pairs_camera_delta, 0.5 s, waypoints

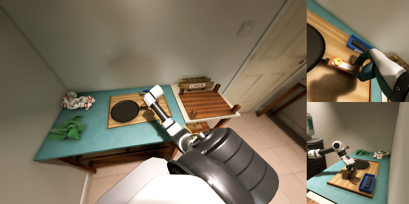R -3 -4 841, -2 68 73, -6 -73 68, 17, tips 16 31 124, 24 62 125, 7 64 125, -10 43 56, -22 42 51. Base. Head -38 47. Camera 1493, 1 -68 -74

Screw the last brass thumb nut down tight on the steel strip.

position x=+3 y=-1 z=+2 rotation rx=-0.7 ry=+44.5 rz=+47.2 grip=-14 thumb thumb_x=+2 thumb_y=+16 thumb_z=-6 index index_x=-1 index_y=-4 index_z=-1 middle middle_x=+0 middle_y=-7 middle_z=-2 ring ring_x=+0 ring_y=+0 ring_z=+0 little little_x=+0 little_y=+0 little_z=+0 | base forward=+0 left=+0 turn_left=+0.0 | head pan=+0.1 tilt=+0.0
